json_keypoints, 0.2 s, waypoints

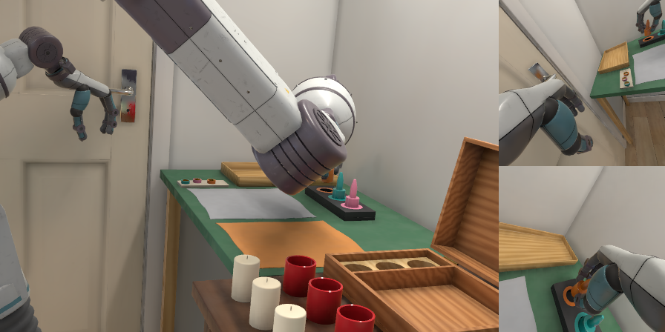R 811 -139 880, 16 3 -99, 96 22 16, 23, tips 21 36 153, 33 80 154, 9 80 154. L 428 327 930, 14 2 -99, -99 -8 -14, 58, tips 22 -19 153, 30 -97 155, 6 -97 155. Base. Camera -432 -942 1198, 74 64 -22, 66 -74 8
{"right": {"points": [792.1, -142.5, 998.8, 790.7, -143.7, 876.9, 832.2, -134.0, 884.0], "thumb": [21.1, 36.4, 152.7], "index": [33.4, 80.4, 154.2], "middle": [8.6, 79.5, 153.8]}, "left": {"points": [411.2, 324.9, 1048.4, 389.7, 323.6, 924.1, 466.5, 330.0, 935.1], "thumb": [21.7, -19.1, 152.7], "index": [29.8, -97.3, 154.6], "middle": [5.9, -97.4, 154.7]}, "base": [0.0, 0.0, 0.000]}

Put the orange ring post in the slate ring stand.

{"right": {"points": [793.2, -143.0, 993.1, 800.0, -142.0, 872.5, 826.9, -135.7, 877.3], "thumb": [22.2, 47.5, 149.7], "index": [32.3, 72.8, 152.2], "middle": [8.5, 75.6, 152.8]}, "left": {"points": [411.2, 325.0, 1048.3, 389.7, 323.7, 924.0, 466.6, 330.1, 935.1], "thumb": [21.8, -18.9, 152.7], "index": [29.6, -97.1, 154.2], "middle": [5.9, -96.9, 154.3]}}
